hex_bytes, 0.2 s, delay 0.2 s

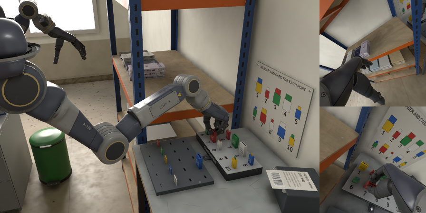R 188 525 853, 0 100 8, 98 -2 21, 5, tips 15 36 124, 24 55 126, 7 57 125, -10 43 56, -22 41 51. L -378 324 1111, 0 100 0, -85 0 -52, 96, tips 15 12 123, 21 -106 124, 4 -106 125, -13 -107 122, -28 -104 102. Base. Camera 583, -1 44 90, 100 2 0

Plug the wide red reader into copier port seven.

800800806800800800FFF800800800800800800800800800800800800800800800800800800800800800000800800800800800800800800800800800800800800800800800800
